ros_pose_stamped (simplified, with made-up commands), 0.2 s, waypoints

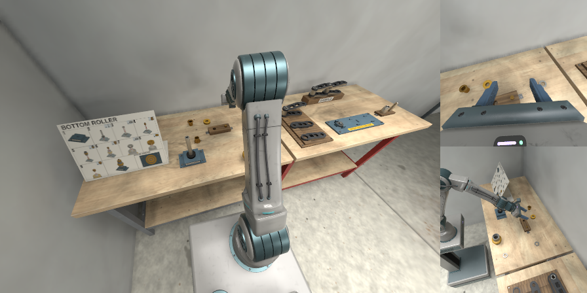R 720 -94 233, 76 -14 -64, -17 -98 0, 69. Base. Camera 0 133 699, 64 -15 -75, -23 -97 0
pose: {position: {x: 0.7201, y: -0.0942, z: 0.2332}, orientation: {x: 0.901, y: -0.078, z: 0.424, w: 0.039}}
gripper: {position: 0.0688}
base: {forward: 0.0000, left: 0.0000, turn_left: 0.000}

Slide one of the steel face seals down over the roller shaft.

pose: {position: {x: 0.7276, y: -0.1187, z: 0.2064}, orientation: {x: 0.898, y: -0.107, z: 0.423, w: 0.050}}
